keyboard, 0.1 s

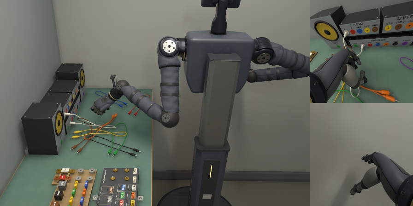R 548 726 1755, -1 71 71, -1 -71 71, 96, tips 15 -12 123, 21 106 124, 4 106 125, -13 107 122, -28 104 102. L -281 843 1420, -15 92 37, 90 -2 43, 10, tips 17 -29 106, 17 -65 108, 6 -43 74, -10 -40 66, -22 -39 59. Base. Camera 929, 1 48 88, 100 -2 0

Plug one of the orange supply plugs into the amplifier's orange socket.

L> d11 f8 w11 i1 e7 j1 x1
